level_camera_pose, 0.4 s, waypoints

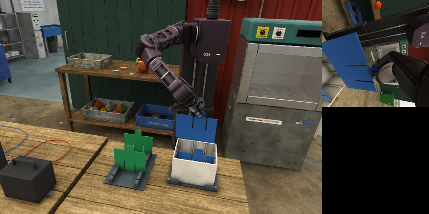R 196 451 881, 57 82 1, 13 -10 99, 0, tips 13 34 103, 20 45 105, 5 44 105, -8 33 50, -17 32 45. Base. Camera 1570, 2 43 90, 100 -4 0
R549613470557582501513490599000t500500500i500500500m500500500r500500500l500500500 B500500500

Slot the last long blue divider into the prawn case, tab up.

R554619468556583504507490599000t506535477i495480489m498482488r500500501 B501500500
